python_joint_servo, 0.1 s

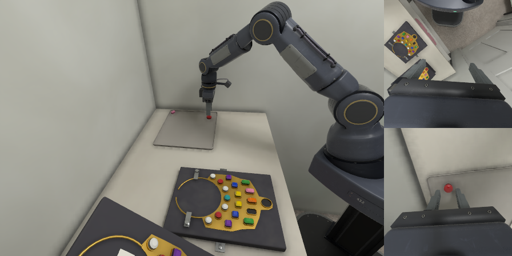R joints 62 34 -30 74 17 57 -40, 143 -716 47, 0 0 -100, 78 63 0, 38. L joints -42 24 5 55 -17 115 42, 376 30 466, 0 0 -100, 0 100 0, 110. Torso joints 507. Base. Camera 722 -117 518, -50 -65 -57, -77 64 -5
right.servo_j([1.084, 0.593, -0.516, 1.283, 0.299, 0.990, -0.705])
right.gripper.move(0.038)
left.servo_j([-0.733, 0.422, 0.088, 0.961, -0.301, 2.005, 0.725])
left.gripper.move(0.110)
torso.move(0.507)
base.move(0.000, 0.000, 0.000)

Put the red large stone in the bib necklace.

right.servo_j([1.085, 0.604, -0.513, 1.284, 0.302, 0.978, -0.704])
left.servo_j([-0.733, 0.423, 0.088, 0.960, -0.301, 2.005, 0.725])
